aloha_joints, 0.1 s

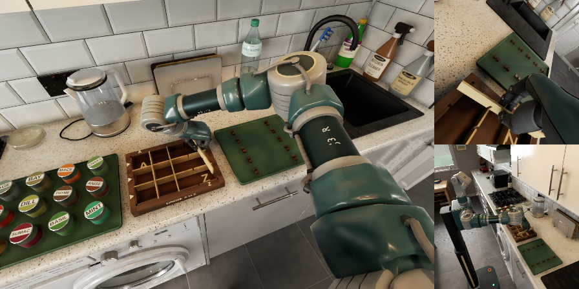R joints 93 23 -111 88 -107 101 -33, 565 -119 994, 0 0 -100, 15 -99 0, 0, tips 15 40 124, 24 55 125, 6 56 125, -10 42 57, -22 41 52. Torso joints 789. Base. Head -20 49. Camera 128 -30 1508, 62 -23 -75, -34 -94 0
[1.626, 0.396, -1.945, 1.535, -1.861, 1.759, -0.575, 0.00, 0.015, 0.040, 0.124, 0.024, 0.055, 0.125, 0.006, 0.056, 0.125, -0.010, 0.042, 0.057, -0.022, 0.041, 0.052, 0.789, 0.000, 0.000, 0.000, -0.350, 0.848]

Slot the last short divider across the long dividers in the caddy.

[1.640, 0.303, -1.977, 1.471, -1.736, 1.777, -0.434, 0.00, 0.016, 0.046, 0.122, 0.023, 0.051, 0.124, 0.006, 0.052, 0.124, -0.010, 0.043, 0.056, -0.021, 0.041, 0.051, 0.788, 0.000, 0.000, 0.000, -0.350, 0.848]
